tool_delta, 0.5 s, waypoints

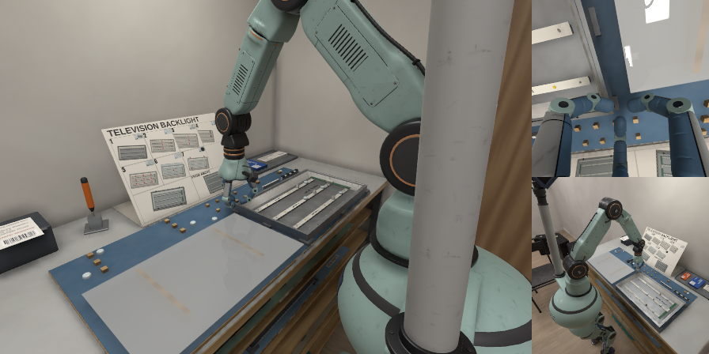R -85 389 745, 0 100 0, -99 0 -17, 21, tips 0 -19 133, 16 9 133, -16 9 133. Base. Camera 440, 1 37 93, 100 -1 0

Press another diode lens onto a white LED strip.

R517565517499500488501t500500499i500500500m500499500 B500500500
